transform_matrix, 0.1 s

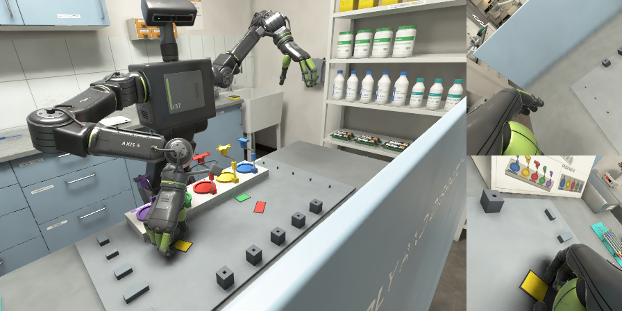R 510 -325 4, 0 0 -100, 52 -85 0, 19, tips 16 19 106, 18 62 108, 6 44 75, -10 40 66, -21 39 60. L 414 258 300, 0 0 -100, -100 0 0, 96, tips 15 12 123, 21 -106 124, 4 -106 125, -13 -107 122, -28 -104 102. Base. Camera 961 -511 423, -70 59 -39, 66 75 -6
right matrix: 0.852 0.524 0.005 0.510 0.524 -0.852 0.000 -0.325 0.004 0.002 -1.000 0.004; gripper: 0.019; thumb: 0.016 0.019 0.106; index: 0.018 0.062 0.108; middle: 0.006 0.044 0.075; ring: -0.010 0.040 0.066; little: -0.021 0.039 0.060
left matrix: 0.001 -1.000 -0.001 0.414 -1.000 -0.001 -0.001 0.258 0.001 0.001 -1.000 0.300; gripper: 0.096; thumb: 0.015 0.012 0.123; index: 0.021 -0.106 0.124; middle: 0.004 -0.106 0.125; ring: -0.013 -0.107 0.122; little: -0.028 -0.104 0.102
base: 0.000 0.000 0.000

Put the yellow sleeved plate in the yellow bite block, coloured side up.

right matrix: 0.852 0.524 0.002 0.510 0.524 -0.852 0.001 -0.325 0.002 0.001 -1.000 0.002; gripper: 0.016; thumb: 0.016 0.021 0.106; index: 0.018 0.060 0.107; middle: 0.006 0.044 0.074; little: -0.021 0.039 0.059
left matrix: 0.001 -1.000 0.000 0.414 -1.000 -0.001 -0.002 0.258 0.002 0.000 -1.000 0.300
